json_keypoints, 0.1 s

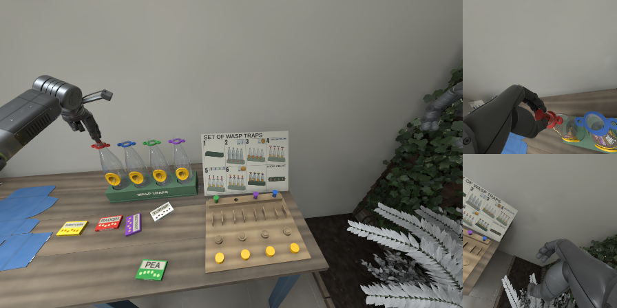R 378 -440 481, 0 0 -100, 100 -8 0, 52, tips 15 13 124, 24 80 125, 7 80 125, -10 40 66, -21 39 59. L 621 517 326, 1 4 -100, -79 -61 -4, 10, tips 16 -35 124, 24 -59 125, 6 -60 125, -10 -42 57, -22 -41 52. Base. Head 0 36. Camera 83 0 643, 81 0 -59, 0 -100 0
{"right": {"points": [378.1, -440.0, 601.3, 342.3, -436.9, 481.4, 413.8, -443.0, 481.3], "thumb": [15.4, 13.3, 124.3], "index": [24.2, 80.2, 125.2], "middle": [6.7, 80.1, 125.2], "ring": [-9.8, 40.4, 66.2], "little": [-21.0, 39.4, 59.3]}, "left": {"points": [618.8, 512.3, 445.6, 608.8, 508.2, 325.1, 632.2, 526.2, 326.2], "thumb": [15.6, -34.6, 124.2], "index": [23.7, -58.7, 124.9], "middle": [5.9, -59.7, 125.4], "ring": [-9.6, -42.1, 57.4], "little": [-21.6, -41.1, 51.9]}, "base": [0.0, 0.0, 0.000], "head": [0.002, 0.627]}

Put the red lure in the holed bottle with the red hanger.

{"right": {"points": [378.2, -440.1, 601.4, 342.3, -436.9, 481.4, 413.7, -443.0, 481.3], "thumb": [15.5, 13.4, 124.3], "index": [24.2, 80.3, 125.2], "ring": [-9.8, 40.4, 66.3], "little": [-21.4, 39.4, 58.6]}, "left": {"points": [618.9, 513.1, 439.5, 612.6, 511.9, 319.3, 628.4, 524.1, 320.0], "thumb": [15.6, -36.7, 123.2], "index": [23.4, -57.6, 124.3], "middle": [5.9, -58.7, 124.4], "ring": [-9.7, -41.1, 60.4], "little": [-20.6, -40.1, 54.9]}, "base": [-0.1, 0.1, 0.000], "head": [0.004, 0.629]}
